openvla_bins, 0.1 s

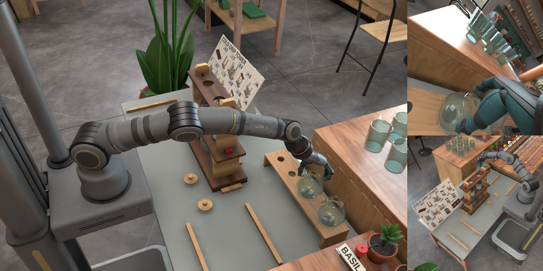R 351 126 1110, 2 74 67, 99 10 -14, 66, tips 13 0 105, 18 79 105, 4 79 106. Base. Camera 1011, -3 -74 -67

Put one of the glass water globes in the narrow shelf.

128 128 128 128 128 128 175 128 132 128 128 123 128 128 123 128 128 128 128
